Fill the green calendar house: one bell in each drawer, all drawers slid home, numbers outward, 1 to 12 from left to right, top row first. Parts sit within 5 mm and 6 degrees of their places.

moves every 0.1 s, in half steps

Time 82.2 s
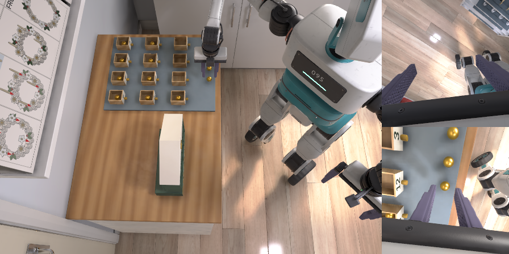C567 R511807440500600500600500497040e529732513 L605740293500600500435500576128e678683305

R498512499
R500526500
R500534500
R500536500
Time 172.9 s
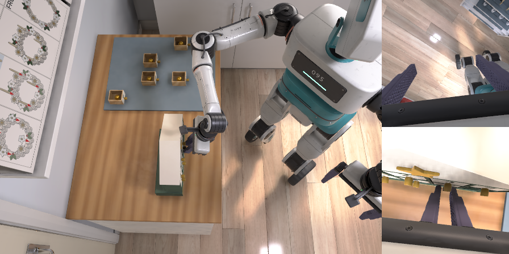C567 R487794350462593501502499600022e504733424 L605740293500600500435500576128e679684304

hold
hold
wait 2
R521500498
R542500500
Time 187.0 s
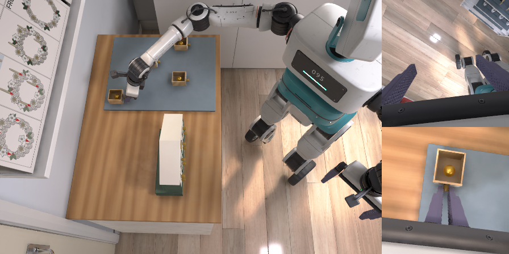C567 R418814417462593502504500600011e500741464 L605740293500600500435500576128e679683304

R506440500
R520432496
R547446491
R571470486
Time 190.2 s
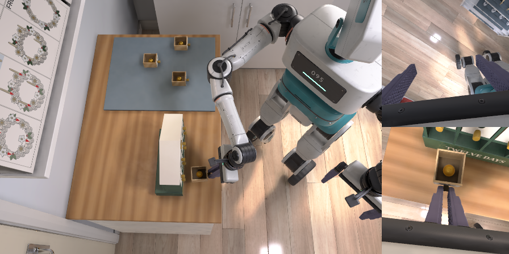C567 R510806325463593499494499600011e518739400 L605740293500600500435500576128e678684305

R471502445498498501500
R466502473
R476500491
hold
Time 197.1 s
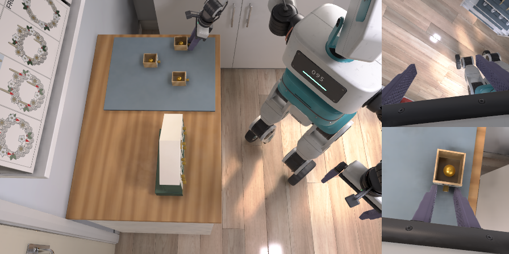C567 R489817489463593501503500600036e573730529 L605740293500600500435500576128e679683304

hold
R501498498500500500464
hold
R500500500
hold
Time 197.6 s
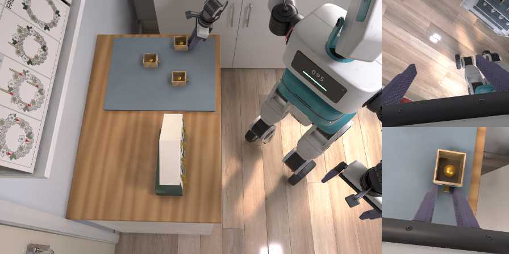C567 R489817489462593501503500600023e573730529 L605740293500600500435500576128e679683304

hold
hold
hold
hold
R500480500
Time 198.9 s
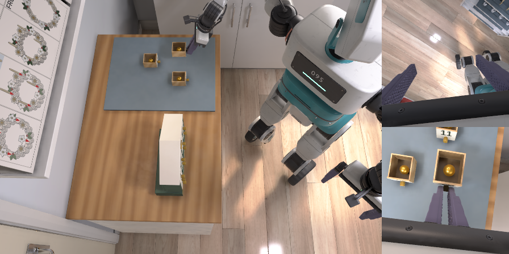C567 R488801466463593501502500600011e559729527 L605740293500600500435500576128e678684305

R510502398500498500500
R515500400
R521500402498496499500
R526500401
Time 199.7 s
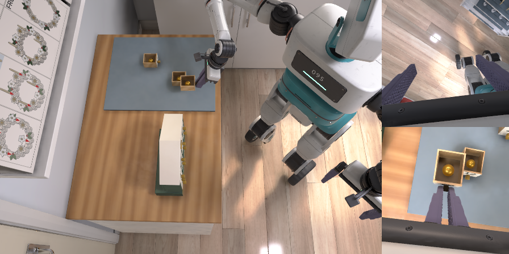C567 R499801422462593500499500600011e515734499 L605740293500600500435500576128e678683304

R531502403498496499500
R529502402
R527504404500498500500
R523504403
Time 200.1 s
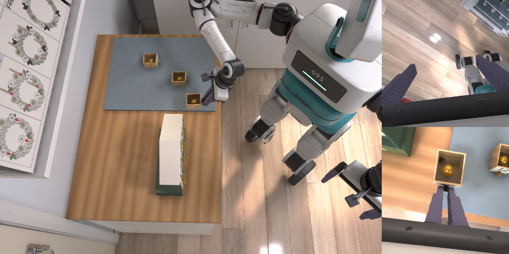C567 R505802401462593500498499600011e502736473 L605740293500600500435500576128e678683304

R519504401498498499500
R517504401498496499500
R515504400
R512506399
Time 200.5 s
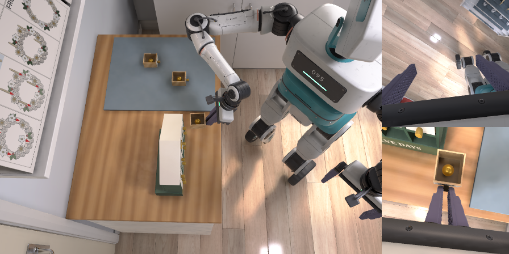C567 R509803379463593499496499600011e499738449 L605740293500600500435500576128e678683304

R508506398498498501500
R505506399498496501500
R503508401
R501508400
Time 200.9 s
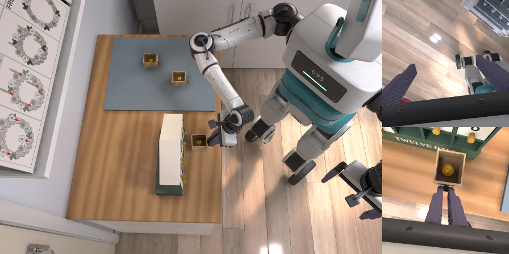C567 R510805357463593499495499600011e503739428 L605740293500600500435500576128e678683304

R499508399498496499500
R491506403
R482506415
R473504444498498501500
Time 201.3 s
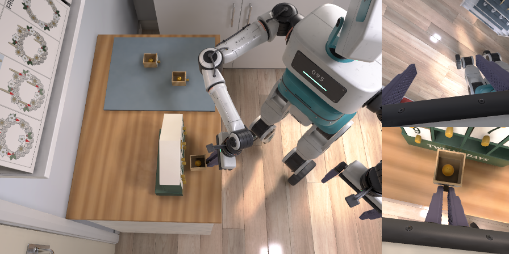C567 R508806337463593499494499600011e510740411 L605740292500600500435500576128e678683304

R469502472
R476500491
hold
R498500499499500502500
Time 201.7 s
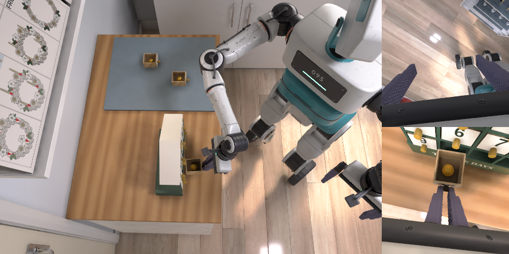C567 R505806335463593497493500600011e511740409 L605740293500600500435500576128e678683304

R500500500
R498500501
R493498504
R486498504
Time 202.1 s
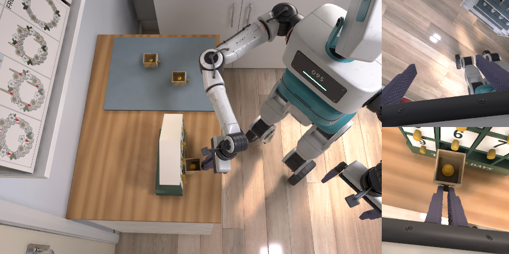C567 R504806335462593497493500600011e511739410 L605740293500600500435500576128e679683304

R484500504
R484500506
R483500501500506500500
R478500496500510500500
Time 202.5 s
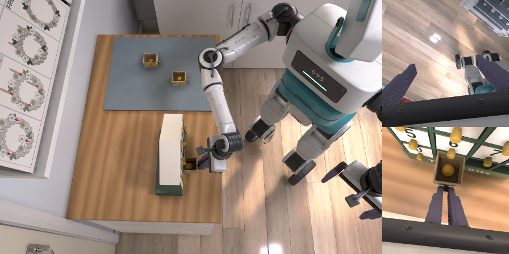C567 R500806335463593498496500600011e510739411 L605740293500600500435500576128e679683304

R469502493502512501500
R461502492499510502500
R455500497499506502500
R456500499
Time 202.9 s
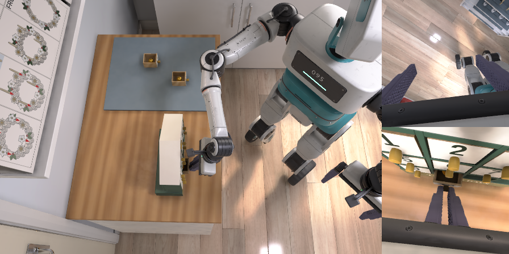C567 R491807335462593501502499600011e512739408 L605740293500600500435500576128e679683304

R465500500
R475500501500500500511
R487500500
hold
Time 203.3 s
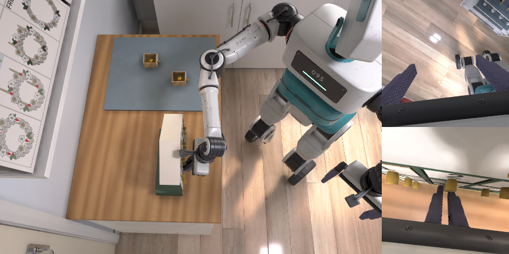C567 R486807335463593501502499600017e512739409 L605740293500600500435500576128e679683304

hold
hold
hold
R521500500
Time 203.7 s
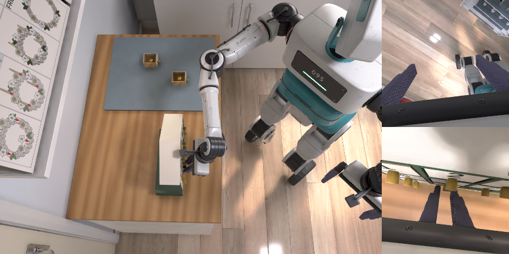C567 R487807335462593501502500600022e512739409 L605740293500600500435500576128e679683304

R541500502
R549498517
R543496538
R519494568
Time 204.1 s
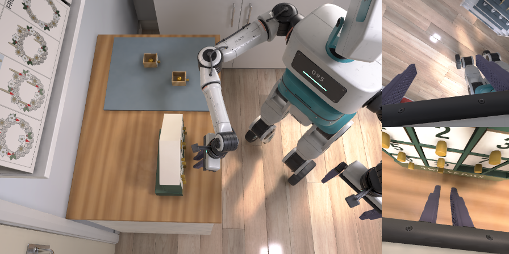C567 R496806338462592501502500600022e510739412 L605740292500600500435500576128e679683304

R495492593501500498514
R485492604
R484492608
R482492607
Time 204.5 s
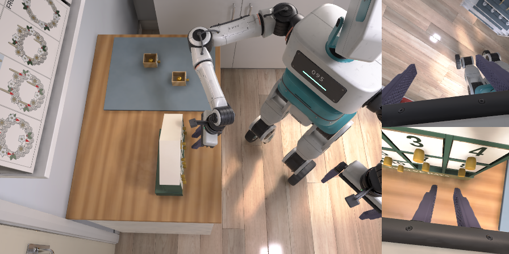C567 R494804363462593500502500600036e501738432 L605740293500600500435500576128e679683304

R480492607
R478492606
R477492606
R472494606
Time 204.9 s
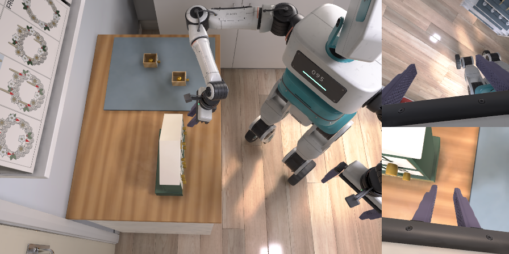C567 R489803386462593500502500600036e499736456 L605740293500600500435500576128e679683304

R470494606
R471494604
R469496603
R467498603
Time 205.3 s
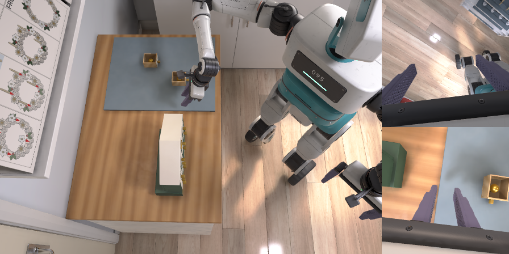C567 R482802409463593501502500600036e505735481 L605740293500600500435500576128e679683304

R465498602
R461498601
R461498601
R462498599
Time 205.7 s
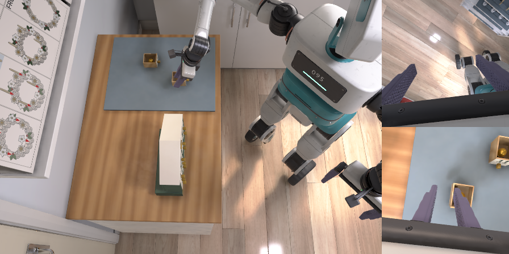C567 R474801432463593501502500600036e517733501 L605740293500600500435500576128e679683304

R460500599
R459500601
R459500601
R459504596e551498540
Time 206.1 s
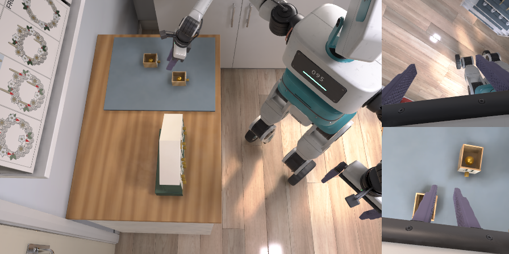C567 R465801454463593501502500600036e531731514 L605740293500600500435500576128e679683304

R460510586499502502500e538504528
R468518559
R478522533
R490516514
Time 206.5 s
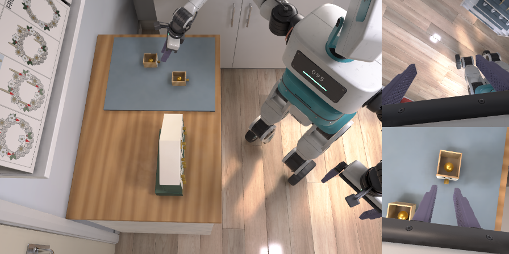C567 R459805465462593501503500600036e536732518 L605740293500600500435500576128e679683304

R497506503
hold
hold
R494514498
R488530498
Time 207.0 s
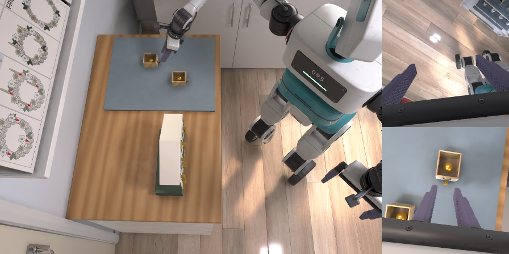C567 R458807465462593501503500600036e535732517 L605740293500600500435500576128e679683304

R484538499
R483540501
R487536502
R489526501
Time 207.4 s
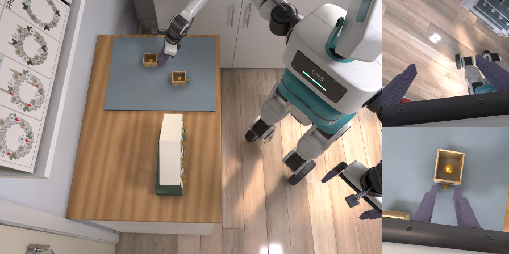C567 R455814465462593501503500600036e532732515 L605740293500600500435500576128e679683304

R494516500
hold
hold
R500498500500500500464
hold
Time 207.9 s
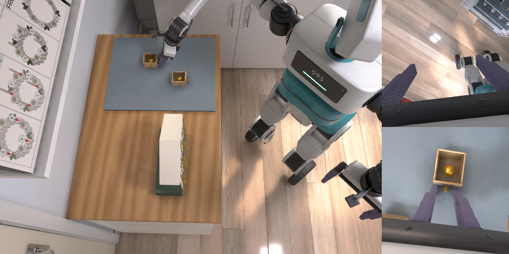C567 R454817465462593501503500600036e531732514 L605740293500600500435500576128e679683304

hold
hold
hold
hold
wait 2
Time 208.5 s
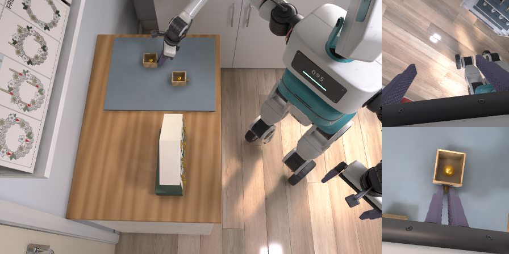C567 R454817465462593501503500600011e531732514 L605740293500600500435500576128e679683304

R500482500
R501460498
R506440493
R513430485
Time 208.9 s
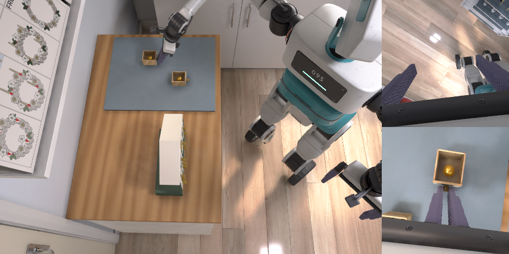C567 R454809464462593501503500600011e533732515 L605740293500600500435500576128e679683304

R526446464
R543472442
R553490426501498498500
R557498423
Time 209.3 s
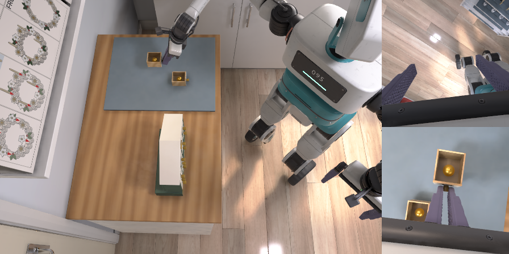C567 R463801453462593501502500600011e531731514 L605740293500600500435500576128e678683304

R557500421500498500500
R558500419500496500500
R558502419
R557502421
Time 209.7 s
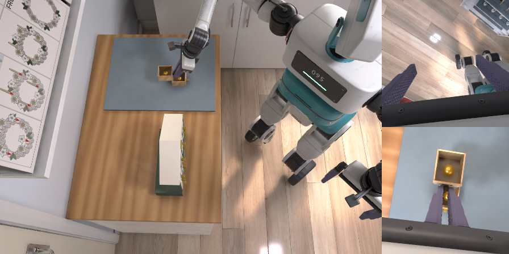C567 R474801438462593501500500600011e522733507 L605740293500600500435500576128e678683304

R558500419498498499500
R558500419e448502438
R558500419500496500500e445498425
R554500418
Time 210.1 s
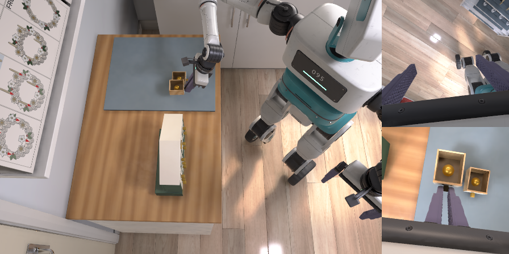C567 R488801418462592500499500600011e511734493 L605740293500600500435500576128e679683304

R552504417
R551504415501498498500
R545504413499496498500
R542504410498496499500
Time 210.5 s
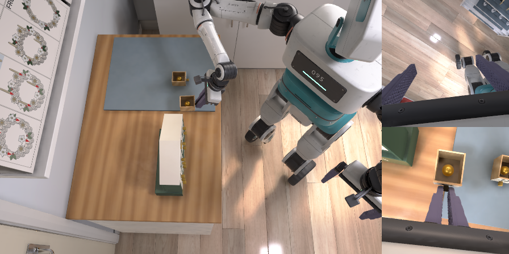C567 R498802401462593500498499600011e501736471 L605740293500600500435500576128e678683304

R538506409
R534506408
R530506407498496499500
R524508405
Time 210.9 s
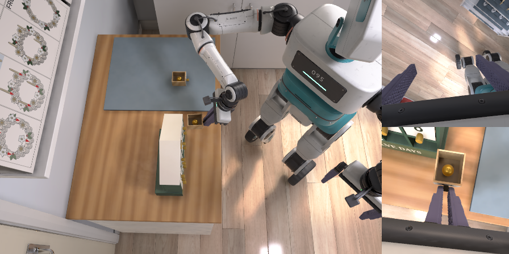C567 R506803381462593499496499600011e499738447 L605740293500600500435500576128e678683304

R519510403
R514510404499498502500
R502510411499496502500
R488508421
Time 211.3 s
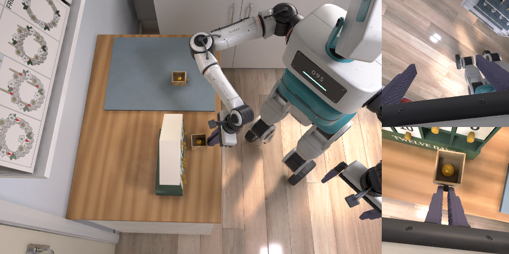C567 R510805358462593499494499600011e503740426 L605740292500600500435500576128e678683304

R476506449
R470502476
R477500493
hold
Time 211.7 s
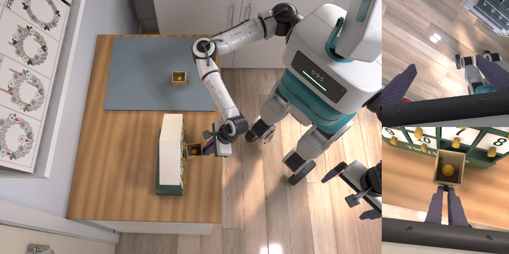C567 R505806350462593498494499600011e505740422 L605740293500600500435500576128e678683304

hold
R500500500
hold
R493500502
R486500504
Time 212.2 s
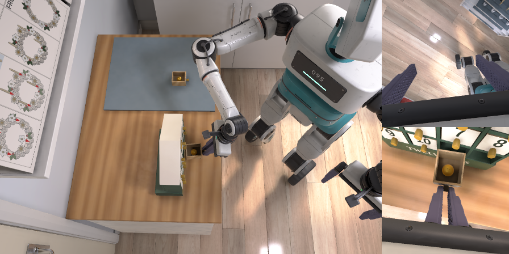C567 R505806350462592498494500600011e504740422 L605740293500600500435500576128e679683304

R484498506
R484498506
R483500501500504500500
R479502494500510500500
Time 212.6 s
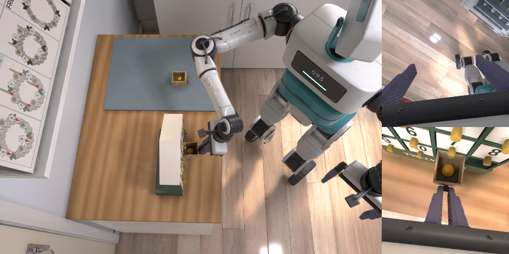C567 R501806351462593498495500600011e504739424 L605740293500600500435500576128e679683304

R469502491500512500500
R461500492500510500500
R455500497
R456500501499502502500
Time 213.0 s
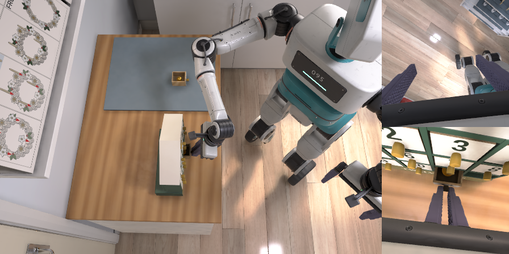C567 R493807350463593501502499600011e504739423 L605740293500600500435500576128e679683304

R464500502
R475500499498500499511
R487500500
hold
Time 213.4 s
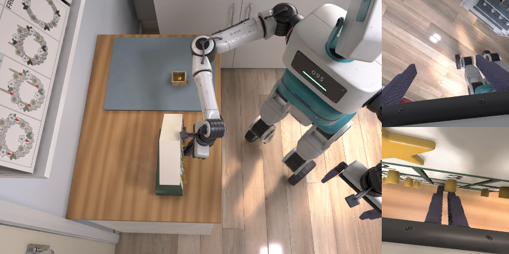C567 R487807350463593501502500600011e504739424 L605740293500600500435500576128e679683304

hold
hold
hold
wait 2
R521500498
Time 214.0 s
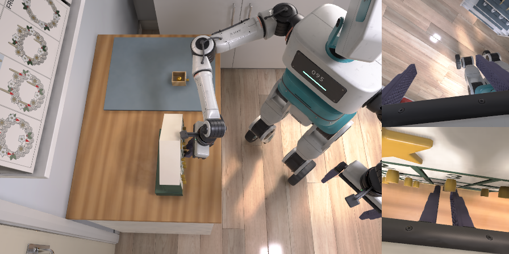C567 R487807350463593501502500600022e504739424 L605740293500600500435500576128e679683304

R543500503
R551500517
R545498539
R525496570
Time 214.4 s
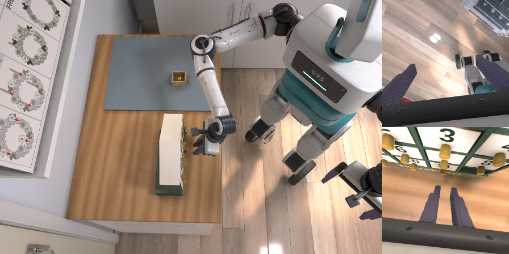C567 R497806354462593500502500600022e503739426 L605740292500600500435500576128e679683304

R505494595500500500514
R497494608
R494494609
R495494607502502499500
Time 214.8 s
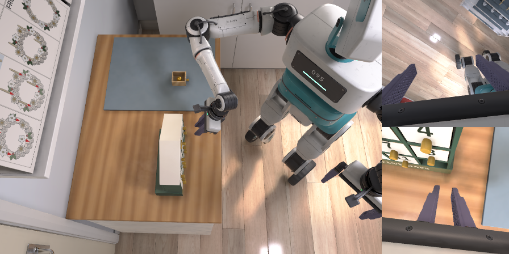C567 R497805376462592499502501600035e499738448 L605740293500600500435500576128e679683304

R494492609
R494492609
R494494609
R494494609
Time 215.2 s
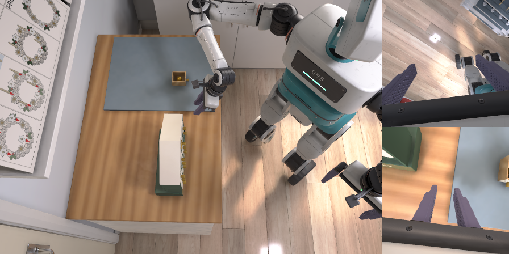C567 R496803400462592500502501600036e502737472 L605740293500600500435500576128e679683304

R494494609
R495492607
R495494607
R494498605
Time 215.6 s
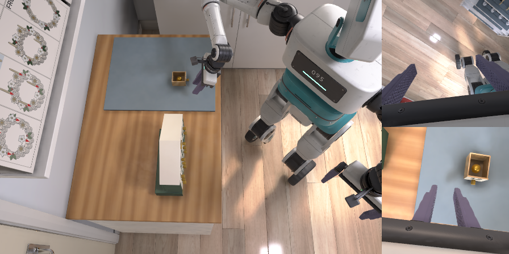C567 R495802424462593500502501600036e515734498 L605740293500600500435500576128e679683304

R492504598
R489516570
R488524538
R492516514
